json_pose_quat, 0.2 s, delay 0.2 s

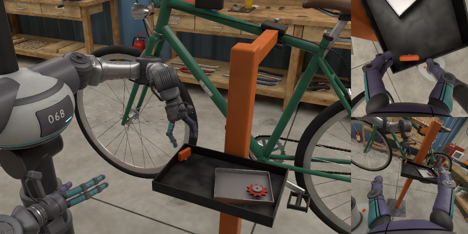R 313 -152 163, 10 99 -7, 90 -6 42, 83, tips 0 -50 96, 8 49 97, -8 49 97. L 354 205 74, 38 -12 -91, -43 -90 -6, 53, tips 0 33 96, 8 -32 97, -8 -32 97. Camera 685 -530 560, -39 80 -46, 90 43 -1
{"right": {"position": [0.313, -0.152, 0.163], "rotation": [0.337, -0.424, -0.596, -0.593], "gripper": 0.083, "thumb": [0.000, -0.050, 0.096], "index": [0.008, 0.049, 0.097], "middle": [-0.008, 0.049, 0.097]}, "left": {"position": [0.354, 0.205, 0.074], "rotation": [0.017, 0.952, -0.225, 0.206], "gripper": 0.053, "thumb": [0.000, 0.033, 0.096], "index": [0.008, -0.032, 0.097], "middle": [-0.008, -0.032, 0.097]}}

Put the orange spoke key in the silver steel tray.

{"right": {"position": [0.312, -0.151, 0.163]}, "left": {"position": [0.350, 0.206, 0.073], "gripper": 0.054, "thumb": [0.000, 0.032, 0.096]}}
